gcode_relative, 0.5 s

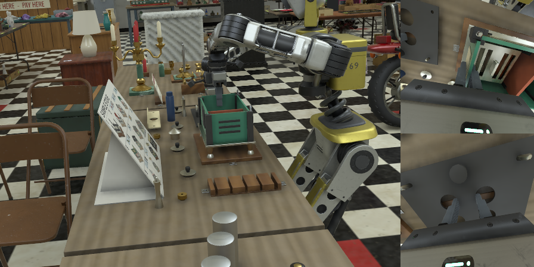R 341 -352 26, 0 0 -100, 0 -100 0, 38. L 345 -115 136, 0 0 -100, 0 100 0, 8. Base. Camera 575 1597 596, -9 -94 -32, -99 11 -6

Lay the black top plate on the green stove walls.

T1 G91 G1 X0.0 Y0.0 Z0.0 A0.0 B0.0 C0.0 S28.1
T2 G91 G1 X0.1 Y-0.1 Z-4.2 A0.1 B-0.3 C0.0 S22.9
